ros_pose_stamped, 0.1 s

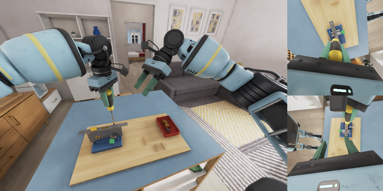R 523 -121 337, -14 64 -75, 98 21 0, 58. L 570 12 277, 1 -1 -100, -82 58 -1, 29. Base. Camera 195 -27 508, 82 -26 -51, -30 -95 0
right_pose: {position: {x: 0.5233, y: -0.1206, z: 0.3374}, orientation: {x: -0.588, y: -0.728, z: -0.222, w: 0.272}}
right_gripper: {position: 0.0579}
left_pose: {position: {x: 0.5702, y: 0.0115, z: 0.2771}, orientation: {x: -0.460, y: 0.888, z: -0.005, w: 0.003}}
left_gripper: {position: 0.0289}
base: {forward: 0.0000, left: 0.0000, turn_left: 0.000}

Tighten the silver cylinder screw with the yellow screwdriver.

right_pose: {position: {x: 0.5234, y: -0.1205, z: 0.3374}, orientation: {x: -0.588, y: -0.728, z: -0.222, w: 0.272}}
left_pose: {position: {x: 0.5701, y: 0.0116, z: 0.2727}, orientation: {x: -0.527, y: 0.850, z: -0.004, w: 0.004}}
left_gripper: {position: 0.0000}
base: {forward: -0.0001, left: 0.0000, turn_left: 0.000}
